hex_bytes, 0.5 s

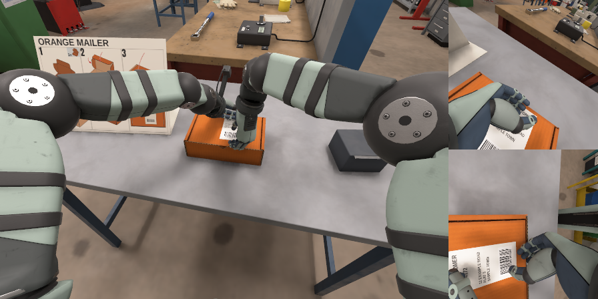R 33 403 434, -42 73 54, 23 66 -72, 24, tips 13 21 104, 17 57 105, 4 58 105, -10 58 102. L 46 393 533, 83 48 27, 51 -49 -70, 20, tips 12 -23 104, 17 -56 105, 3 -56 105, -10 -54 102. Base. Camera 496, 0 73 68, 100 0 0

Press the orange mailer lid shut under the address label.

89C81175085F7A18D78BA80078D80080C86780080085880080086680180181180C81D7D1825C0A8008008008008008008008008007FC7E57F5800800800
